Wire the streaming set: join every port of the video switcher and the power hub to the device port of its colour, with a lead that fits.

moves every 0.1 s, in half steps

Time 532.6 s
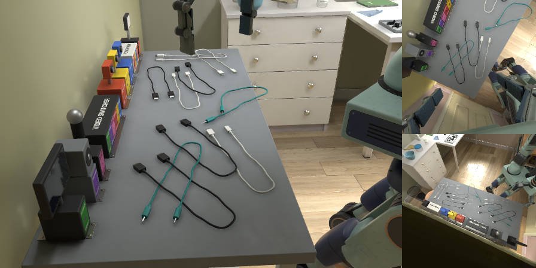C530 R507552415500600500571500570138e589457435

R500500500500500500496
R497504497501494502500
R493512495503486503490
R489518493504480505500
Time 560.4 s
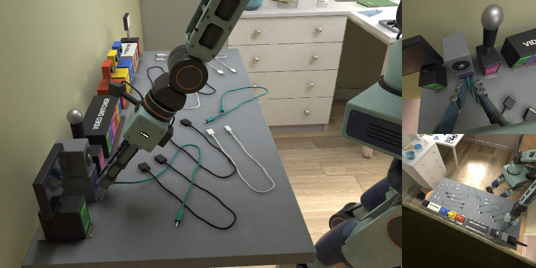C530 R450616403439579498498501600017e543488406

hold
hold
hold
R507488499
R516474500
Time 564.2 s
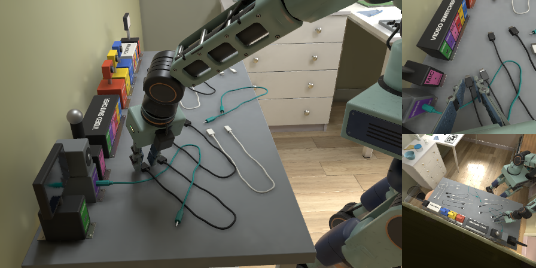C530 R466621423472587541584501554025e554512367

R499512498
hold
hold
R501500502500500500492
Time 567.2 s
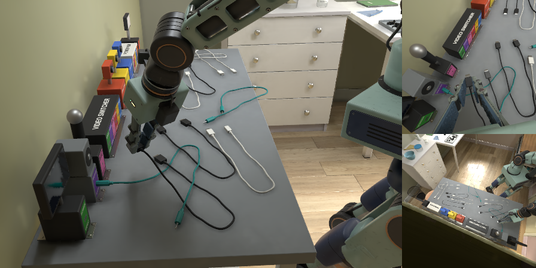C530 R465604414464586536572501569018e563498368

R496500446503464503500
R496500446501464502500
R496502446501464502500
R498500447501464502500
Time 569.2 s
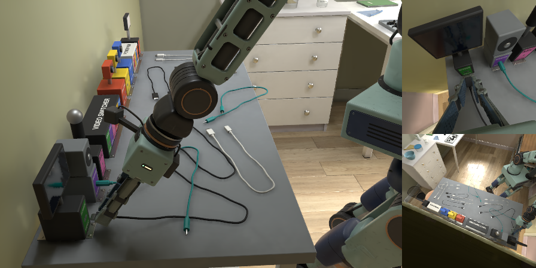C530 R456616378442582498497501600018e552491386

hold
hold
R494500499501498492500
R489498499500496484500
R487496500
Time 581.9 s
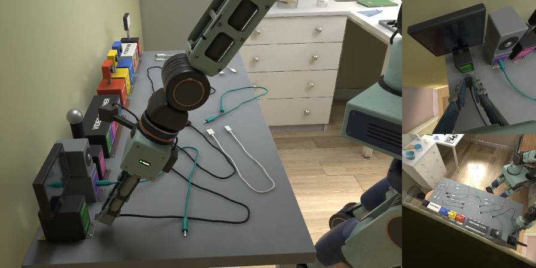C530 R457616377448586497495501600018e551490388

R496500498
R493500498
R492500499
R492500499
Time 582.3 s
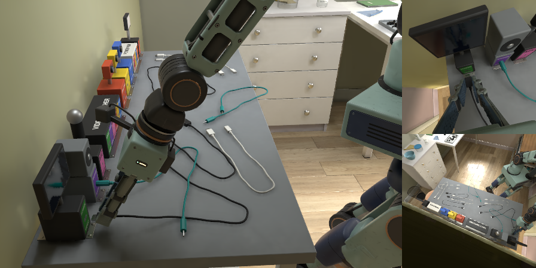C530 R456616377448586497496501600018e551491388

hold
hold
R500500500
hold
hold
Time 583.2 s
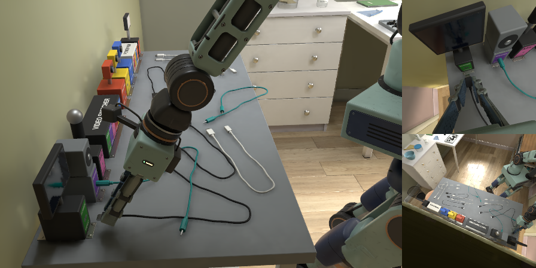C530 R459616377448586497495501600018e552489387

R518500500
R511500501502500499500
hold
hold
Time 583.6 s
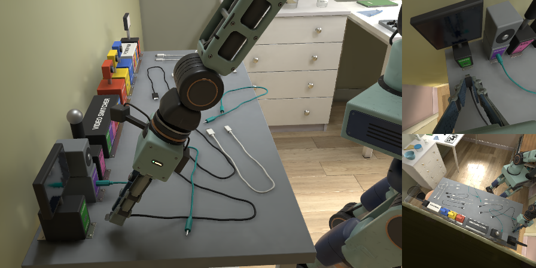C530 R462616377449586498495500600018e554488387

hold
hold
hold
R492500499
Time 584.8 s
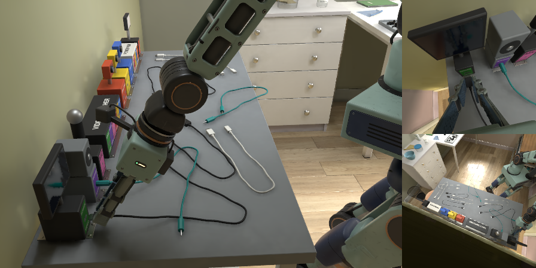C530 R454616377446584497496501600018e550491387

R489500499
R489500499
R486500499
R483500498
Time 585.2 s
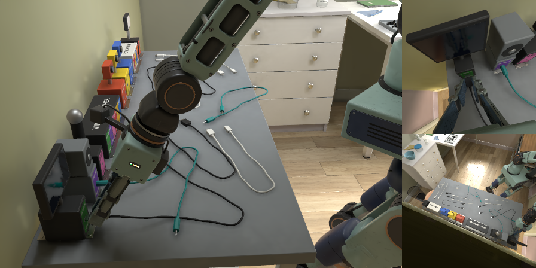C530 R453616377447584497496501600018e549493388

R477500498
R470500499
R467500498
R467502498
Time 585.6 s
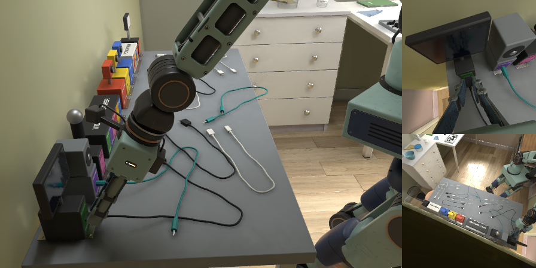C530 R452616377448586497496500600018e548494388

R467502498
hold
hold
hold
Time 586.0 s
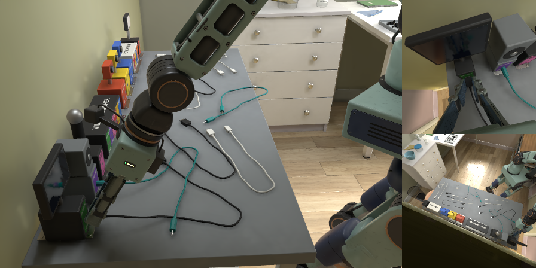C530 R451616377448586497496500600018e548494388

hold
hold
hold
hold
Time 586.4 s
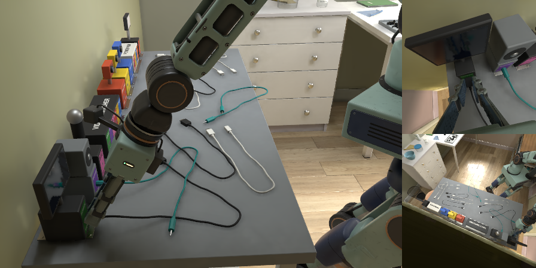C530 R451616377448585497496500600018e548494388

R489500499
R500500500
R503500500
R506500501
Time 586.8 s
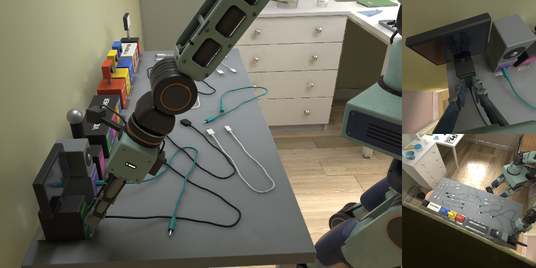C530 R451616377446584497495501600018e548493388

hold
hold
hold
R503500500500500500510
R500500500500500500506
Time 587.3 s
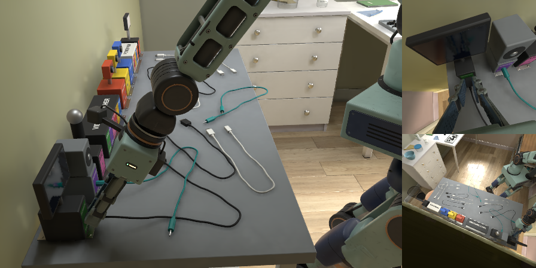C530 R451616377446584497496501600020e548493388

hold
hold
hold
hold
hold
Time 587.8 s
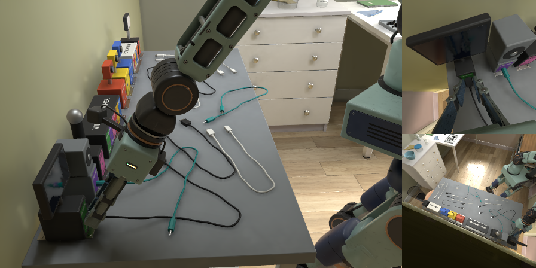C530 R451616377446584497496501600024e548493388

R508486501
R518470503
R532452510500506500500
R541444521500514500500
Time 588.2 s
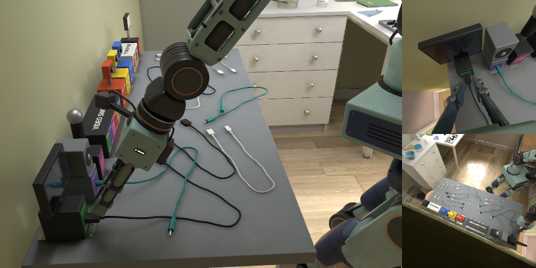C530 R456609379445584498498501600024e553488388

R540458539500524500500
R535482557501534502503
R528500562503536500500
R527504561503536500500
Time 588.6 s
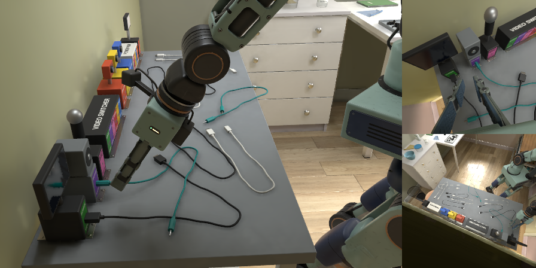C530 R463605391446583512522501597027e563485381

R526502562501538502500
R527502564501538502500
R524502560503538503500
R527504561503538500503
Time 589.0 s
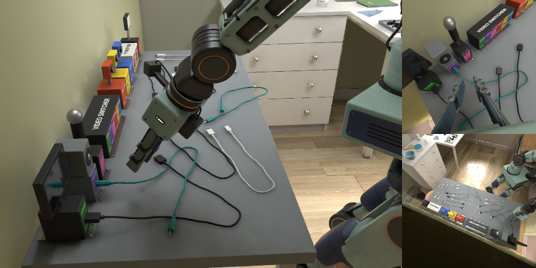C530 R469605404450583527549501587027e568489372

R528506562503538500500
R529510569503536500500e501526476
R530522571503528500500e486520493
R530534571501522502500
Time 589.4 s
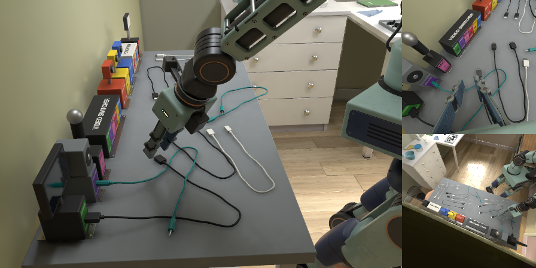C530 R475608417458582538567500574030e568494367

R522534552501512502500
R513524531
R507512515
hold
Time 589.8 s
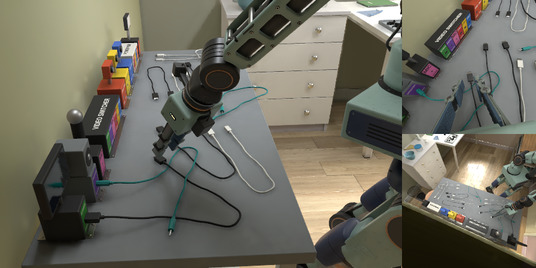C530 R478613426459582541571500570030e564496369

hold
hold
hold
R495512507499504498496
R489522515499508498500
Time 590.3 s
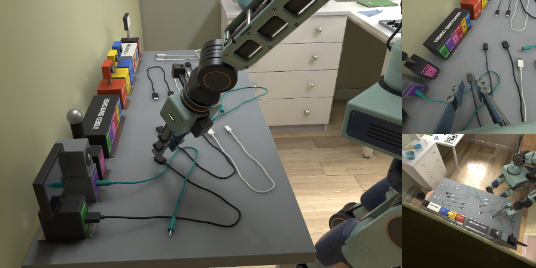C530 R478615427461582541572500569030e563497369

R483534520498510501500
R484540518498510501500
R489536512
R497524503500502500500
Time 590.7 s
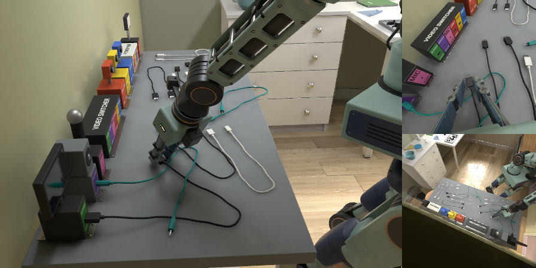C530 R475622430463582543576501565026e557503369

R502512499
hold
R502508499497500500474
hold
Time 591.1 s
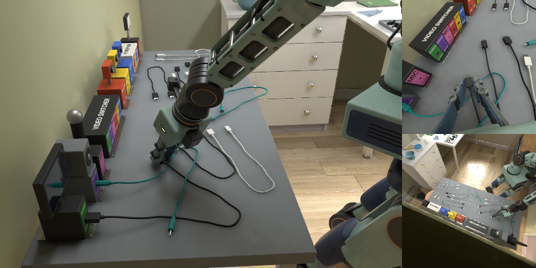C530 R475623430463582543577501564018e556504369

hold
hold
R499506496
hold
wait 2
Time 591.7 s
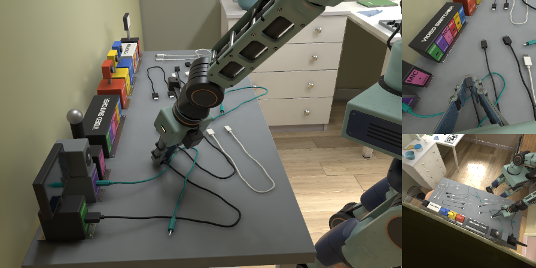C530 R475623430463582543577501564018e556504369

R499488496
R498466494500498500500
R497438503500492500500
R492428506500484500500
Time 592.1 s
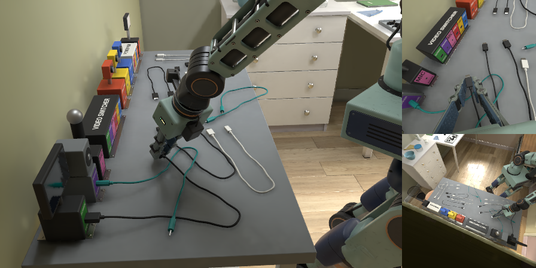C530 R475616430461582542575501567018e559499371

R485444513500476500500
R480470517500468500500
R478490518500462500500
R478496518500462500500
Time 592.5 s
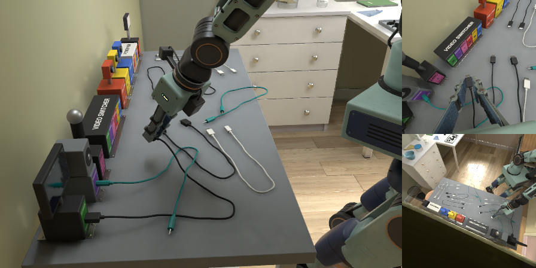C530 R471608433453582533557500582018e558485386

R479498515500462500500
R479500515500462500500
R477500516497462500500
R477498516497462500500
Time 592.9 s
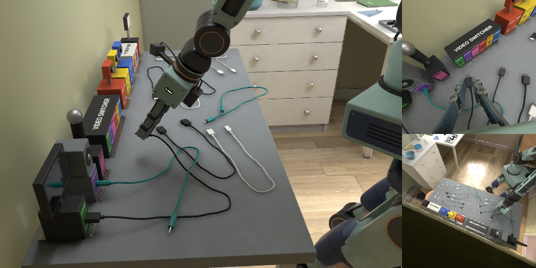C530 R466608437446582519532500595018e552478409

R477498516498462501500
R476504515500462500500
R469516516500464500500
R463528515497470500500
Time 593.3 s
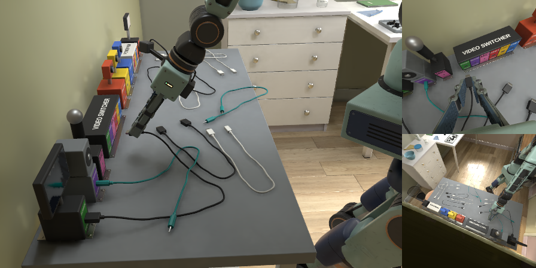C530 R460609440443582503505500600018e549478433

R461536509498482501500
R464540504
R475528498500500500500
R486512499
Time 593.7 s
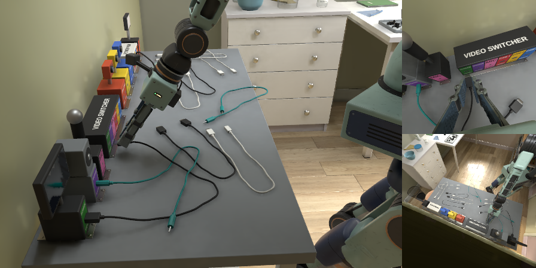C530 R453616441443582498497500600018e543486442

R494502499
hold
R500500500
hold
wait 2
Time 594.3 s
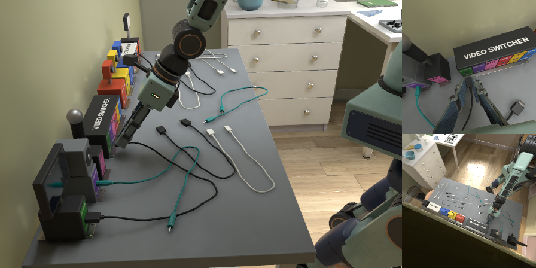C530 R452616441443582498497500600018e542486442

R496500501500498503500
R491500502501496504500
R490500501
R489500499
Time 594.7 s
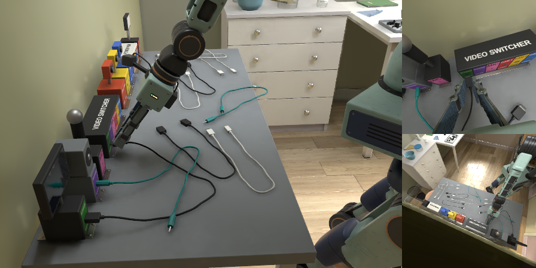C530 R450616441441581497495500600018e542487443

R489500499
R484502500
R479502499500500503500
R473502499
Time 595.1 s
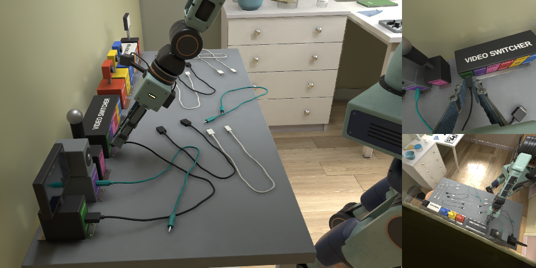C530 R450616441442581497495500600018e541488443

R467502498
R463502499
R463504499
hold
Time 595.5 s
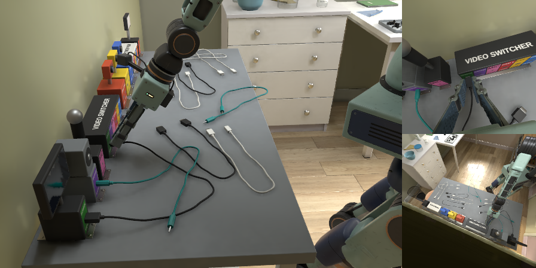C530 R449616441443582497495500600018e541488443

hold
hold
hold
hold
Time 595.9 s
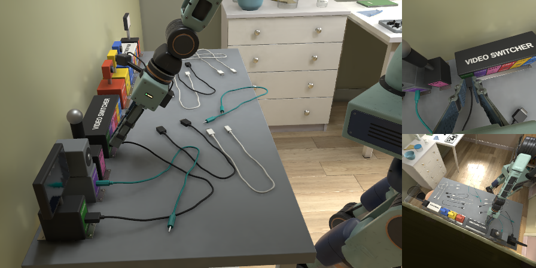C530 R448616441442582497495500600018e540489443

hold
hold
R484504500
R497504500
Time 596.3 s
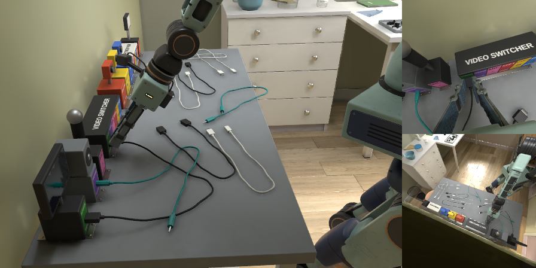C530 R448616441441581497495500600018e541488443

R503502500
R503502500
R503502500
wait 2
R500502500500500500510
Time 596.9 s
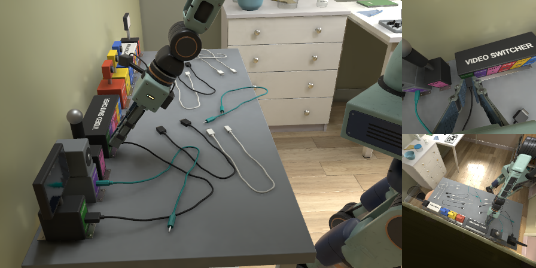C530 R448616441440580497495500600018e541488443

R500502500500500500506
hold
hold
hold
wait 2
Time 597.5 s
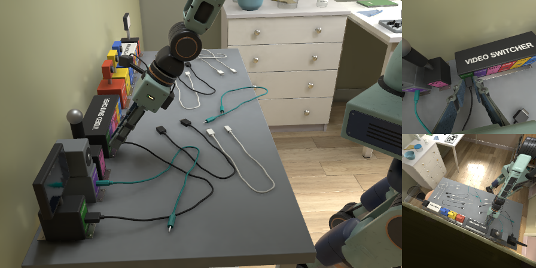C530 R448616441440580497495500600024e541488443

R506486501
R516470500500498500500
R530450493500492500500
R543444485500486497500
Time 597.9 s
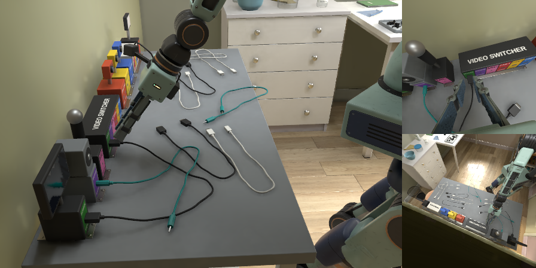C530 R453608440440580495491500600024e546483444

R539460472500476497500
R530484462499466498500
R525498458499462498500
R522500458500462500500
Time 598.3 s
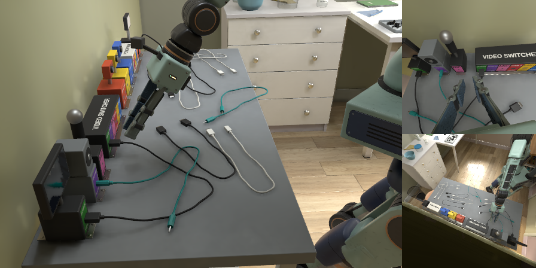C530 R460605432444581482468499595024e553480457

R523502455500462500500
R523502455499460498500
R522502458497462500500
R522502458497462500500
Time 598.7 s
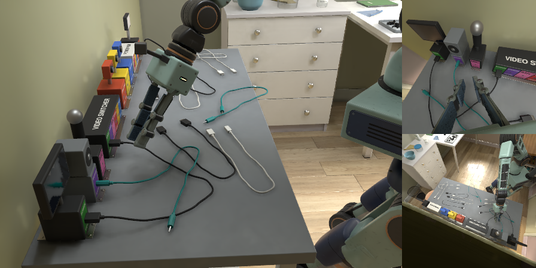C530 R464605424451581468445500583024e556487473

R523502455499462498500
R522502458500462500500
R522502458500462500500
R522502458499462498500
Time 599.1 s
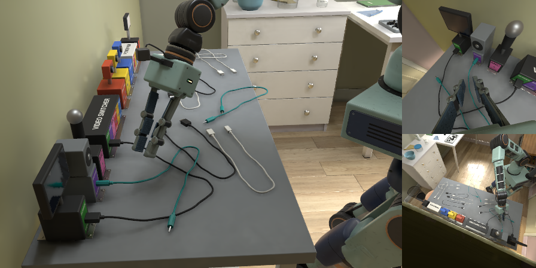C530 R470605413464582455421500561024e556499486

R521502456499462498500
R523502455500464500500
R524502457500464500500
R525504455500462500500
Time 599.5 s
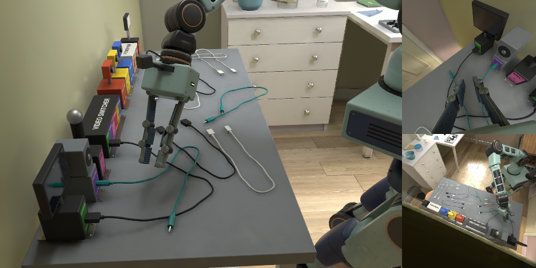C530 R475606404479582447407500537024e553509490

R524506454500462500500
R526508450500464500500e469548494
R528520443500470500500
R531532440500476500500
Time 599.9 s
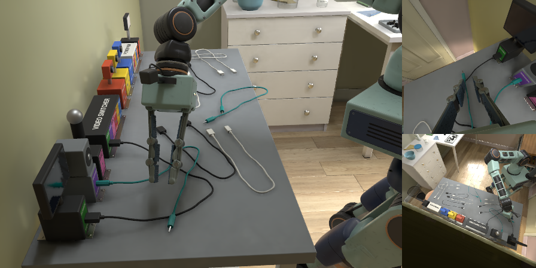C530 R481609392493582443401500512024e547519489

R527534451500486500500
R517526470
R507512486
R503504495
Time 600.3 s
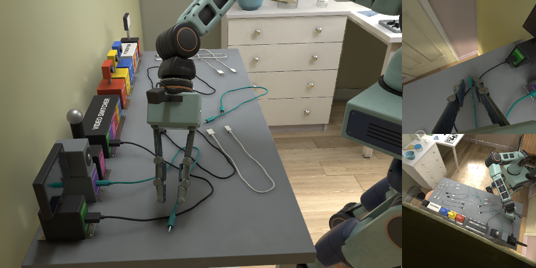C530 R484614386495582443400500509024e543521486

hold
hold
hold
R499510493504502499495
R500520484509506498500
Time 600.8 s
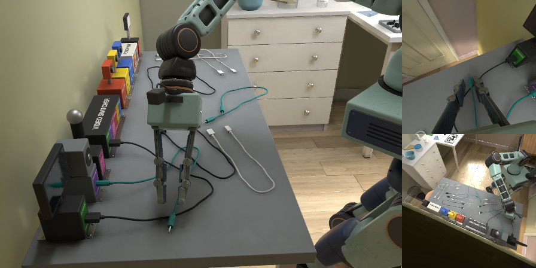C530 R484615386495583444400500509023e542520484

R501532476510508497500
R502538477510508497500
R501534486507504499500
R501524494
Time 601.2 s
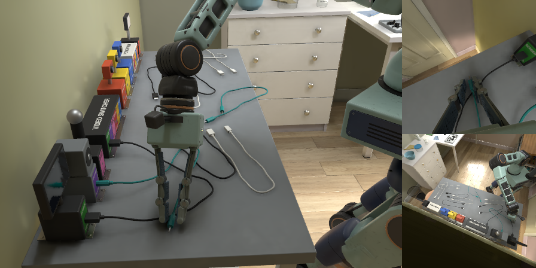C530 R484622381494586450401501514019e537517476

R500514500
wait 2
R501504502
hold
R502504512
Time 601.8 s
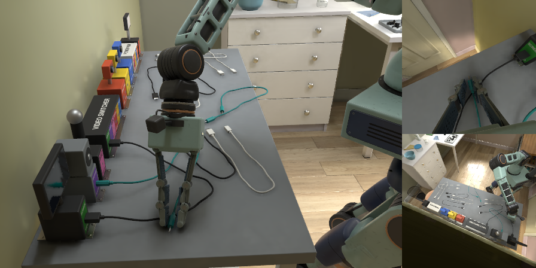C530 R484623381493586450401500514019e537518476

R503502519
R503504516
R502504506
hold
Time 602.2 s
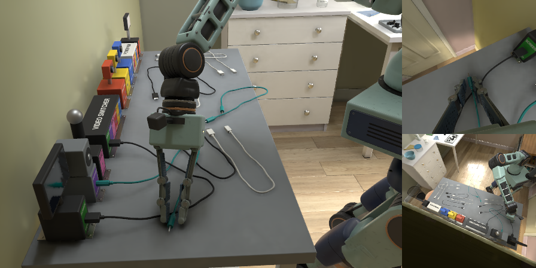C530 R485623383493586450401500514019e538518477

hold
hold
R497504505
R492504506
R492504506502502499500
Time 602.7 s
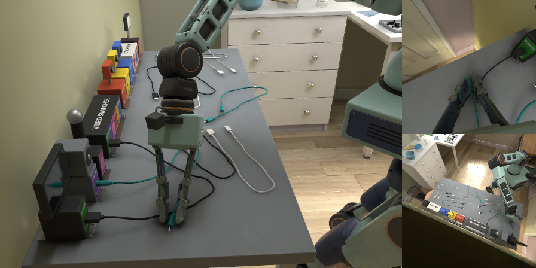C530 R484623384493586450401501514018e538519477

hold
hold
R498502504500500500491
R498502504500500500490
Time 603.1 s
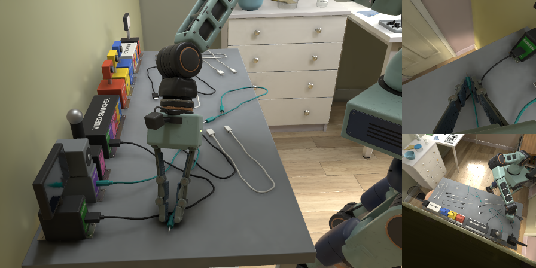C530 R484623384493586450401501515013e538519477

R500502503500500500483
hold
hold
hold
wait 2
